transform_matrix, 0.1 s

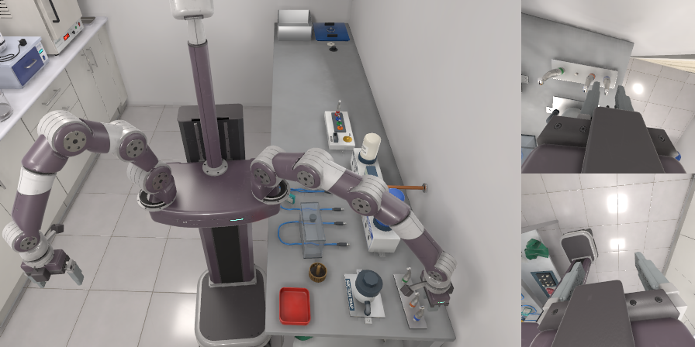R 319 -436 282, 0 0 -100, 0 -100 0, 94. L 398 662 141, 1 21 -98, 100 -6 0, 31. Base. Camera 841 110 1197, -70 4 -71, 7 100 -1
right matrix: 1.000 0.000 -0.002 0.319 0.000 -1.000 0.000 -0.436 -0.002 0.000 -1.000 0.282; gripper: 0.094
left matrix: 0.063 0.998 0.009 0.398 0.976 -0.064 0.209 0.662 0.209 -0.004 -0.978 0.141; gripper: 0.031
base: 0.000 0.000 0.000

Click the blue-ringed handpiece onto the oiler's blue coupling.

left matrix: 0.063 0.998 0.009 0.398 0.976 -0.064 0.208 0.660 0.208 -0.004 -0.978 0.131
